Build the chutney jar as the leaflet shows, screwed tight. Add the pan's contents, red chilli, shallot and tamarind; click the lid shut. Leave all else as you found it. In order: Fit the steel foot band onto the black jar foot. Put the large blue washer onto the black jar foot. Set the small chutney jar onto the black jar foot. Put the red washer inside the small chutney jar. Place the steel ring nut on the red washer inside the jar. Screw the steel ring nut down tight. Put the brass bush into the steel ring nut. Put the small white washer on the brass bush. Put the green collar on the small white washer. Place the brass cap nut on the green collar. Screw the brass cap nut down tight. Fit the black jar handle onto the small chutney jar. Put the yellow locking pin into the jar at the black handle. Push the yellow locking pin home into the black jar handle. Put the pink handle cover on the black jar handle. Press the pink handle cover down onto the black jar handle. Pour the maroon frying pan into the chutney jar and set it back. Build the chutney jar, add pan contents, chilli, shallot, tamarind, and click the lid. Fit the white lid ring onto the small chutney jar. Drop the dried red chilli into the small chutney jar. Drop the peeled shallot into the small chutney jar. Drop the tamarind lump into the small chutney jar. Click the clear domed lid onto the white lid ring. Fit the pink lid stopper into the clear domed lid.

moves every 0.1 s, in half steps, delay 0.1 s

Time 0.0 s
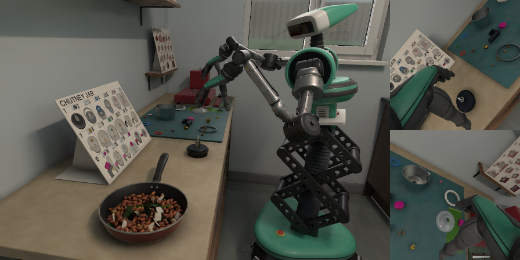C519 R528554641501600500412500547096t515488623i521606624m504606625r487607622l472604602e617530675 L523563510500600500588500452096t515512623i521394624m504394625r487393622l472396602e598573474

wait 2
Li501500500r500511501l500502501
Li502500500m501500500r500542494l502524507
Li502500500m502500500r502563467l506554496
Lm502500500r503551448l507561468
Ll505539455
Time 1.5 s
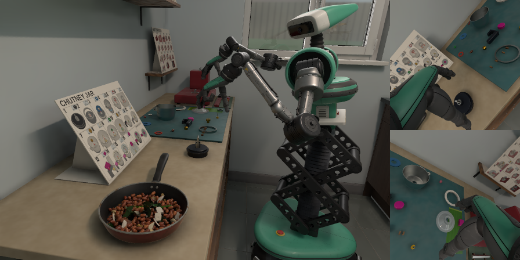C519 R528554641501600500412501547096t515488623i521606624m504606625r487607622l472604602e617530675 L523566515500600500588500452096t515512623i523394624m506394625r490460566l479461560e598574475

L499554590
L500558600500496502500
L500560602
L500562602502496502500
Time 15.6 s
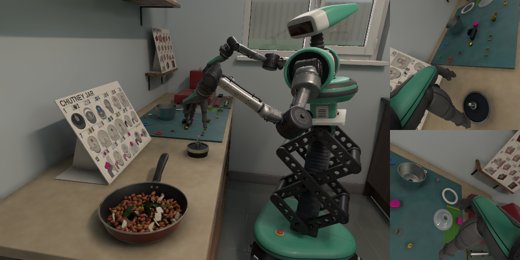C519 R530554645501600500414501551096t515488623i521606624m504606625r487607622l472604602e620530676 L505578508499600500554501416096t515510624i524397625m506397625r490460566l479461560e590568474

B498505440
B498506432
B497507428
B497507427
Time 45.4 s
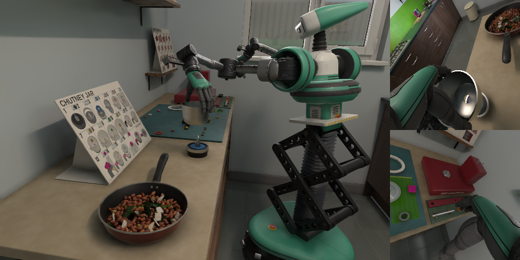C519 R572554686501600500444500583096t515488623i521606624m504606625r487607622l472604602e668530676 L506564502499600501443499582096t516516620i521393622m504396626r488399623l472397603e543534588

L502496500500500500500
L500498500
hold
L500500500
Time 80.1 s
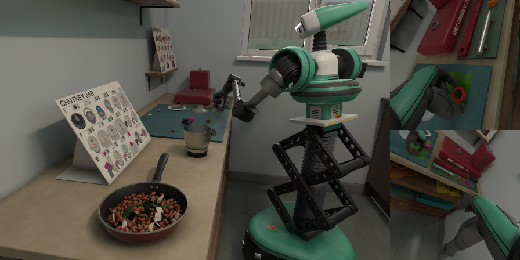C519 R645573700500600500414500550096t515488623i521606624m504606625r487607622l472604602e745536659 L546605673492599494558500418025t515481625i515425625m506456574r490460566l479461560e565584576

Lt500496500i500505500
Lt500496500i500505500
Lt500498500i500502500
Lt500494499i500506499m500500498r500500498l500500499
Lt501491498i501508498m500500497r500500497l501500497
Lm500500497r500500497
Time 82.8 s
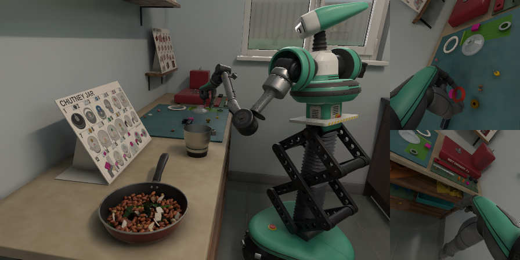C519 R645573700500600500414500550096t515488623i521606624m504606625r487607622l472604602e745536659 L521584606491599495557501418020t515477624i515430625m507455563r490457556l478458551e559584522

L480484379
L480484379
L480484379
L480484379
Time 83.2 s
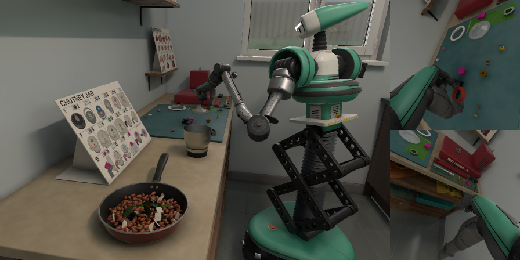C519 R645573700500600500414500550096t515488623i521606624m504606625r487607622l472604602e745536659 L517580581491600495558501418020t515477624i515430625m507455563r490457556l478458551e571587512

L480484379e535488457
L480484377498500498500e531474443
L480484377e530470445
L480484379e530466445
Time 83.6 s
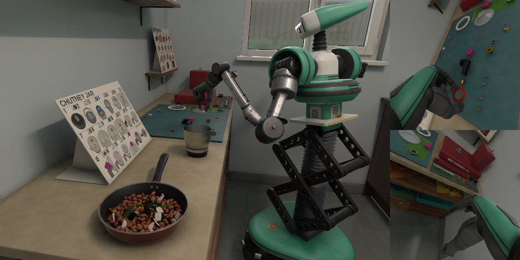C519 R645573700500600500414500550096t515488623i521606624m504606625r487607622l472604602e745536659 L513576555491599495558501418020t515477624i515430625m507455563r490457556l478458551e579585503

L480484379e524468454
L480484379e522464454
L482486381e517466462
L484492383e519466464
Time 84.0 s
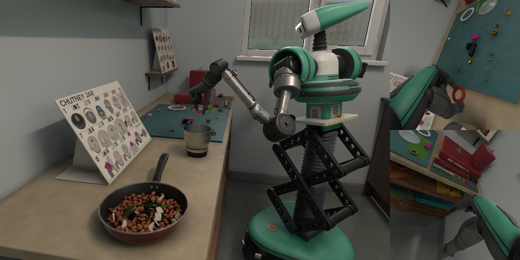C519 R645573700500600500414500550096t515488623i521606624m504606625r487607622l472604602e745536659 L509573530492600495557500418020t515477624i515430625m507455563r490457556l478458551e585578493

L491518392e534476471
L498546406e541492485
L505558435
L503556466
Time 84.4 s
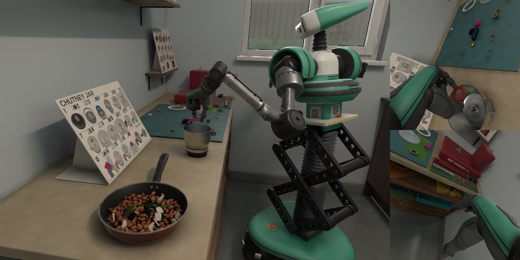C519 R645573700500600500414500550096t515488623i521606624m504606625r487607622l472604602e745536659 L507576507492600495557500418020t515477624i515430625m507455563r490457556l478458551e591574488

L501552488
L500544500
L502528502
hold
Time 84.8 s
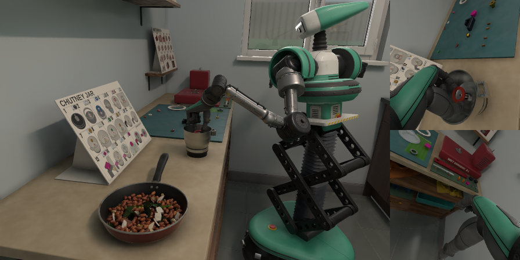C519 R645573700500600500414500550096t515488623i521606624m504606625r487607622l472604602e745536659 L508587503492600494558500418020t515477624i515430625m507455563r490457556l478458551e596577489

hold
hold
L498500500
L498504498
L498508498502500502500
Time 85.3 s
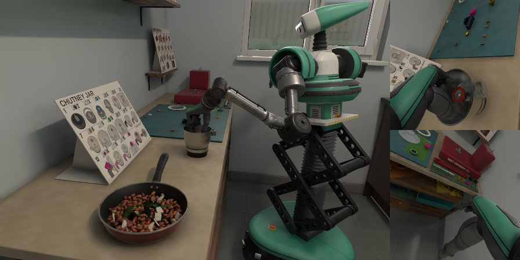C519 R645573700500600500414500550096t515488623i521606624m504606625r487607622l472604602e745536659 L508588503492599494558500418020t515477624i515430625m507455563r490457556l478458551e597577490

L498510498
L496508500
L496508500502500500500
L496510500
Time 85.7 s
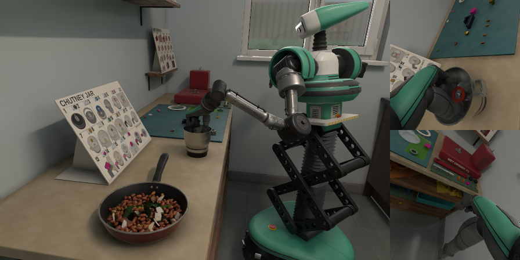C519 R645573700500600500414500550096t515488623i521606624m504606625r487607622l472604602e745536659 L507590502491599495558501418020t515477624i515430625m507455563r490457556l478458551e597578490

L498510498
L500510498500500502500
L500510500
L500508500
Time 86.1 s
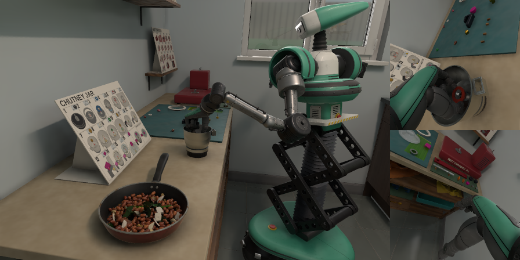C519 R645573700500600500414500550096t515488623i521606624m504606625r487607622l472604602e745536659 L507592502491599496558502418020t515477624i515430625m507455563r490457556l478458551e597578491

L500508500
L500510500
L500510500
L500510500
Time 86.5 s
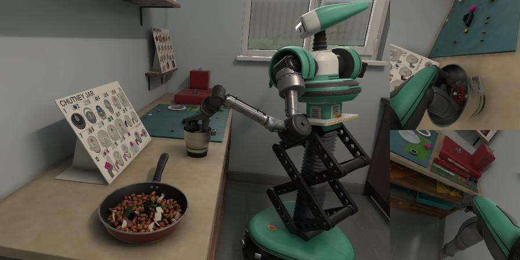C519 R645573700500600500414500550096t515488623i521606624m504606625r487607622l472604602e745536659 L507594502490599496558502418020t515477624i515430625m507455563r490457556l478458551e598579492

L500510500
L500508500
L502506500
hold
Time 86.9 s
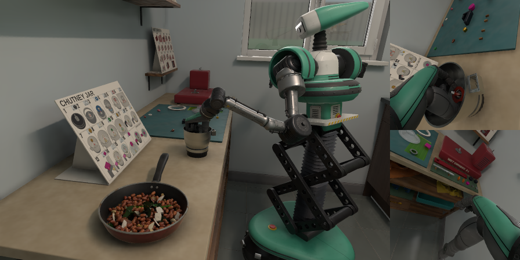C519 R645573700500600500414500550096t515488623i521606624m504606625r487607622l472604602e745536659 L506596502490599496558502418020t515477624i515430625m507455563r490457556l478458551e598580492

L500500500
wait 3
Ri499500500m500493500r500499500
Ri497500500m500467494r500480501l501492504
Ri495500500m501444473r501448487l503463506 L500500500
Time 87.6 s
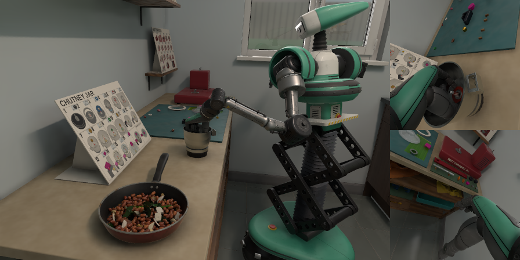C519 R645573700500600500414500550096t515488623i521606624m504605625r487607622l472604602e745536659 L507597502490599496558503418020t515477624i515430625m507455563r490457556l478458551e599580492

Ri495500500m502449457r502437457l507439486
Rm501472461r502458447l506447460
Rm501492478r502486461l505473456
Rm501497492r501499487l501496474
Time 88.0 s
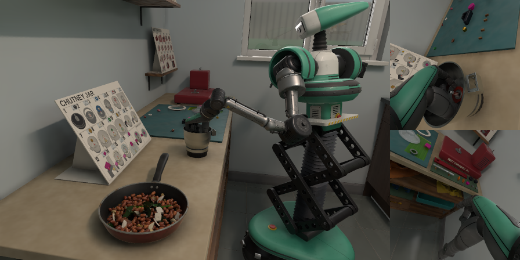C519 R645573700500600500414500550072t515488623i515605624m505545585r489541583l478543590e745536659 L507597502490599496558502418020t515477624i515430625m507455563r490457556l478458551e599580492

Rm501500494r500500498l500500492
Rm500500496r500500498
Rr500500498l500500498 Lt501493499i501507499
Rr500500498 Lt500498500i500503500
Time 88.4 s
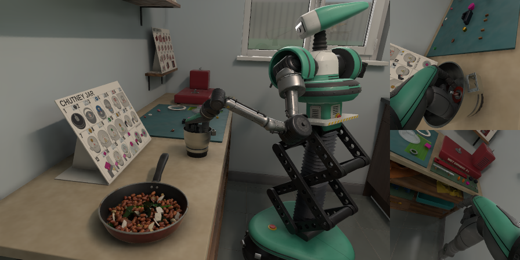C519 R645573700500600500414500550072t515488623i515605624m506543575r490540569l479538564e745536659 L507597502490599496558503418020t515477624i515430625m507455563r490457556l478458551e599580492

Rr500500498l500500498 Lt500501500i500499500
Rl500500498 Lt500501500i500499500
Lt500502500i500498500
Rl500500498 Lt500502500i500498500
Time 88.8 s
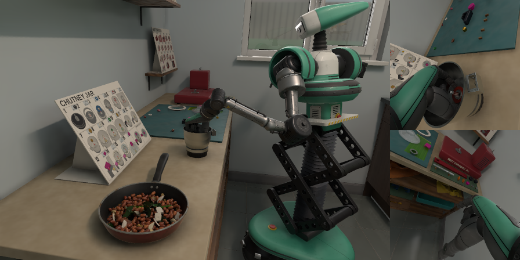C519 R645573700500600500414500550071t515488623i515605624m506543574r490540566l478539561e745536659 L507597502490599496558503418022t515479624i515428626m507455563r490457556l478458551e599580492

Lt500503500i500497500
Lt500503500i500498500
hold
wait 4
R484504495500496500500t500505502i500489502 L500474500
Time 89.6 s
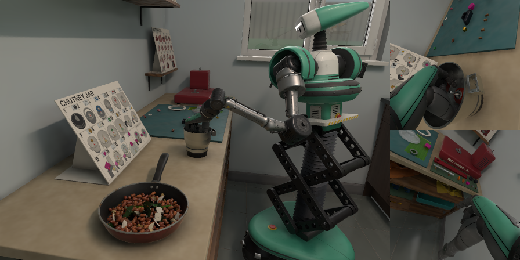C519 R645573700500600500414500550071t515488623i515605624m506543574r490540566l478539559e745536659 L507597502490599496558502418027t514482624i515425626m507455563r490457556l478458551e599580492

R465508491500492500500t500510502i500484502 L500450498
R455512490502488500500t500511501i500484501 L500436498m500500502r500501501l500501501
R451514490502486500500t500512500i500489500 L500432502t500499500m500501506r500501502l500500503
R428518484502482500500t500510500i500489500 L501434510r500502506l500501504
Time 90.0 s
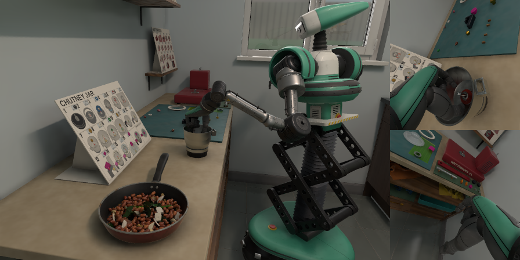C519 R639574699500600500411500546055t515497625i515590626m506543574r490540566l478539559e740541663 L507588502490599496558503418027t514482624i515425626m507455563r490457556l478458551e596577490

R402526476502476500500t500511500i500495500 L506442526502502498500m500500506r500501504l501502506
R385530473504472500500t500511500i500496500 L513462565502506498500m500500506r500502507
R383530473504472500500t500504500i500495500 L520482603500512498500r500501505l500500502
R383530473504472500500t500514499i501482498m500500497r500501498l501501498 L526494620500514496500m500500503r500501503l500500502
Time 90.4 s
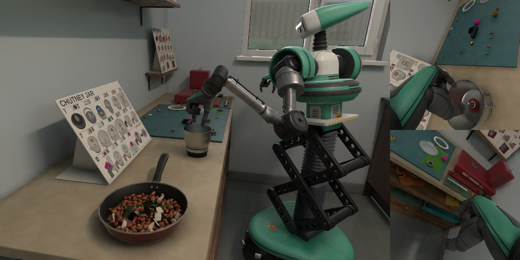C519 R621580694500600501405500530037t515510625i515581626m506543574r490540566l478539559e723554670 L508577509491600497556503417026t515481624i515425626m507456571r490459562l479460557e592575489

R383532471504470502500t500501500i500499500m500501500r500501500l501500500 L528494622502514496500r500500502
R383532471504470502500t500501500m500500501r500500501e397518510 L526494622502514498500
R383530471504470502500t500496500l500500501 L526494622502514498500
R383530473504472502500 L526496624502514496500l501501500
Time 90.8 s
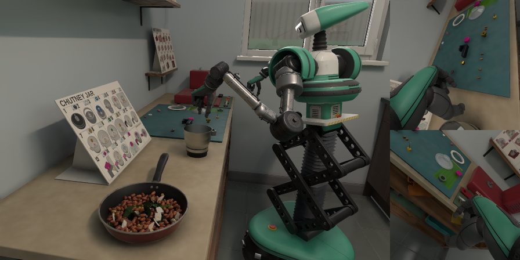C519 R596587688500600504400500509029t515516625i515576625m506544574r490540566l479539559e700560673 L514575535493600497547501412026t515481624i515425626m507456574r490460566l478460559e589576490

R383530473502472502500i500501500 L526494624504514496500
R383530473502470502500 L526494624504514498500e444480507
R386530475504472502500 L528494622502514498500
R394528477504474504500 L528494622502514498500
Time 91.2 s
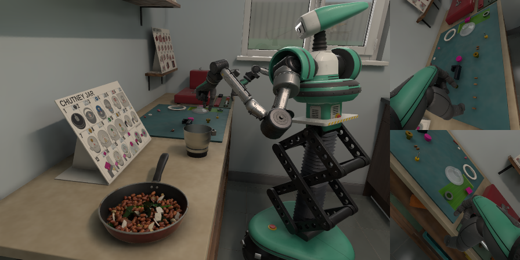C519 R571593682500600505401500487031t515514624i515579626m506543575r490540566l479539559e675561671 L519575561495600498538500408026t515481624i515425626m507456574r490460566l479461559e578574492

R408524479504478504500 L526494624502514498500
R433518487502484502500 L526494624502512498500
R455512494502490502500 L526494622504512498500
R465508495502492502500 L526494622504514498500e409414540
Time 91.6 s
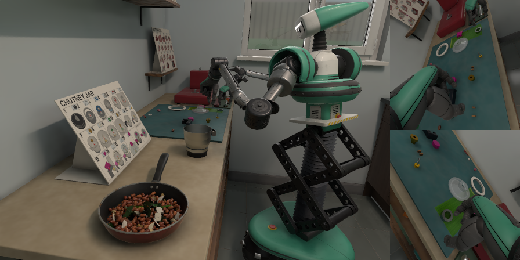C519 R551599677499600507404501471032t515514624i515579626m506543575r490540566l479539559e655557663 L525574587497600498529499404026t515481624i515425626m507456574r490460566l479461559e560565496

R469506494502492502500e466478483 L526494620504514498500e411386543
R480504496e479482492 L520494601504512498500
L514496579504508500500
L511496559504506500500
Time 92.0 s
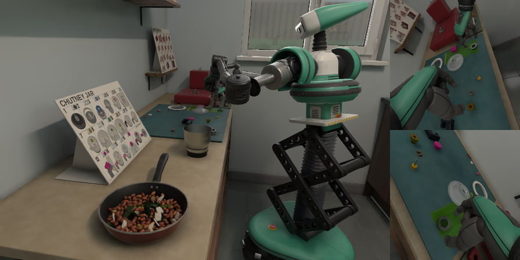C519 R545600676498600508406501466032t515514624i515579626m506543575r490540566l479539559e648552659 L531573611499600499519499402026t515481624i515425626m507456574r490460566l479461559e542542505

L508496544
L505496538502504500500
L505496536502504500500
L502498522
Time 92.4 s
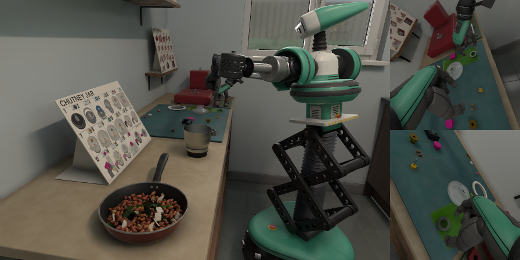C519 R545600676498600508406500466032t515514624i515579626m506543575r490540566l479539559e648553659 L533573622500600499516499401026t515481624i515425626m507456574r490460566l479461559e537521513

L501498508
hold
L500498498502500500500
L500500500
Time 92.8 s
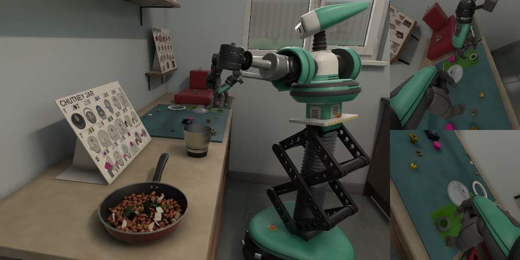C519 R545600676498600508406500466032t515514624i515579626m506543575r490540566l479539559e648553659 L533572624500600500515500401026t515481624i515425626m507456574r490460566l479461559e536517516

hold
hold
R500502498
R502506496
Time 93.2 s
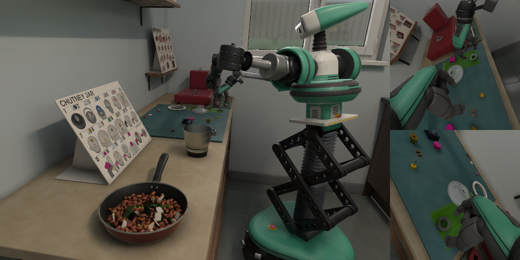C519 R545600676498600508406500466032t515514624i515579626m506543575r490540566l479539559e648553659 L533573625500600500515500401026t515481624i515425626m507456574r490460566l479461559e536517516

R502508494
R502508494
R502508494
R502508494
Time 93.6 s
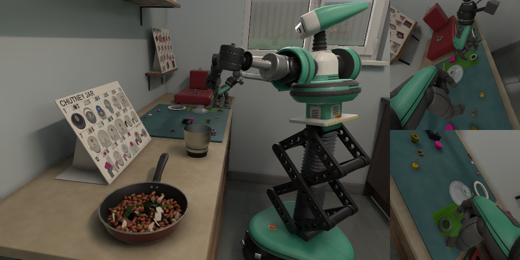C519 R545602675498600508406500466032t515514624i515579626m506543575r490540566l479539559e648554659 L533573625500600500515500401026t515481624i515425626m507456574r490460566l479461559e536517516

R502508496
R502508496
R502510496
R502510498
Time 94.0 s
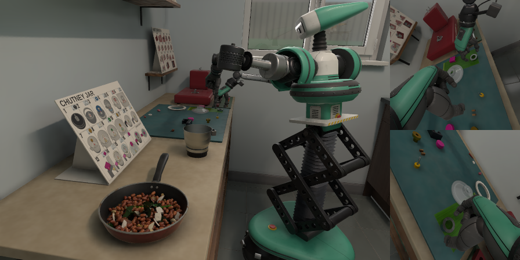C519 R545604674498600508406500466032t515514624i515579626m506543575r490540566l479539559e649555659 L533573625500600500515500401026t515481624i515425626m507456574r490460566l479461559e536517516

R502510500
R500510500
R500508500
R500504500
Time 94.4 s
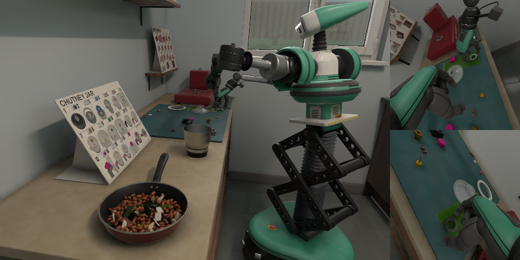C519 R546606674498600508406500466032t515514624i515579626m506543575r490540566l479539559e649556659 L533573625500600500515500401026t515481624i515425626m507456574r490460566l479461559e536517516

R500502500
R500504500
R500504500
R500500500
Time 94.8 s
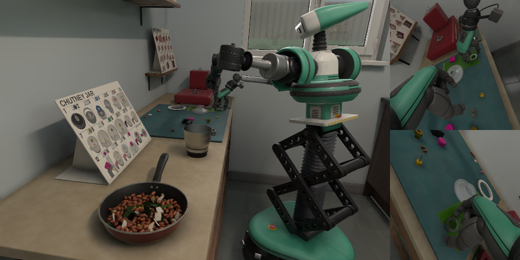C519 R545607674497600508406500466031t515514624i515579626m506543575r490540566l479539559e649556658 L533572625500600500515500401026t515481624i515425626m507456574r490460566l479461559e536517516

hold
hold
Ri500501500
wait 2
Rt500501500i499500500
Rt500505500i500495500
hold
Rt500505500i501495500
R502500500t500504500i500494500
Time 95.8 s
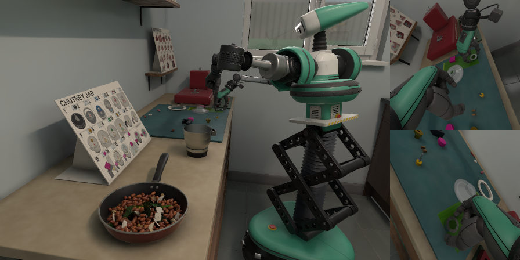C519 R545607674497600508406500466027t515518624i515576626m506543575r490540566l479539559e649556658 L533573625500600500515500401026t515481624i515425626m507456574r490460566l479461559e536517516

Rt500504500
Rt500504500i500494500
Rt500504500i500494500
R500500500t499500500i500498500
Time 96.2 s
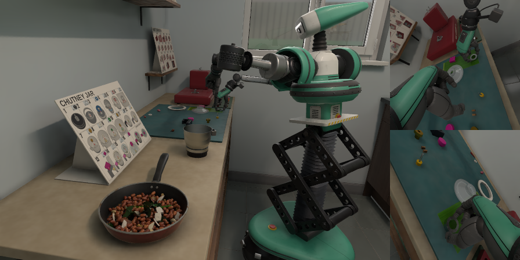C519 R545607673497600508406500466020t515522625i515572626m506543575r490540566l479539559e649556658 L533572625500600500515500401026t515481624i515425626m507456574r490460566l479461559e536517516

Rt500504499i501494499m500500499r500500499
Rt500509498i501490497m500500497r500500497l500500498
Rt501512497i501487497l501500497
Ri501489497m500500497r500500497
Rt501512498i501488498m500500497r500500497l501501497
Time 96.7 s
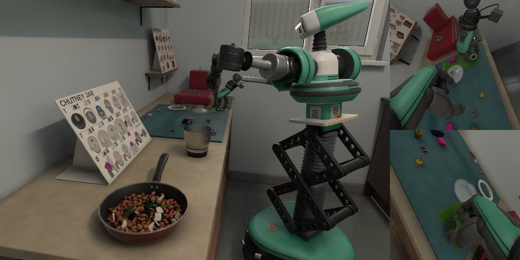C519 R545607674497600508406500466018t515523624i515570625m506543572r490540564l479539558e649556658 L533573625500600500515500401026t515481624i515425626m507456574r490460566l479461559e536517516

Rm500500497r500500497
Rm500500497r500500497l500500498
Rm500500497r500500497l500500498
hold
